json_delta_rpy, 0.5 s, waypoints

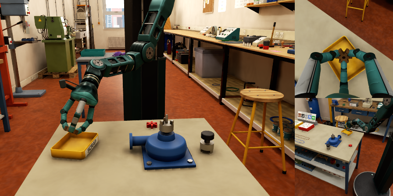R 302 -569 73, 21 -53 -82, -88 25 -39, 23, tips 0 -20 151, 17 10 151, -17 10 152. Base. Camera 1070 -798 403, -79 54 -29, 57 82 0

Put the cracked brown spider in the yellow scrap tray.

{"arm": {"position": {"x": 4.3, "y": 0.6, "z": -18.2}, "grip": 0.05, "thumb": {"thumb_x": 0.0, "thumb_y": 7.6, "thumb_z": -3.3}, "index": {"index_x": -11.4, "index_y": -6.5, "index_z": -5.7}, "middle": {"middle_x": 11.4, "middle_y": -6.3, "middle_z": -5.9}}, "base": {"forward": -0.1, "left": 0.0, "turn_left": 0.0}}
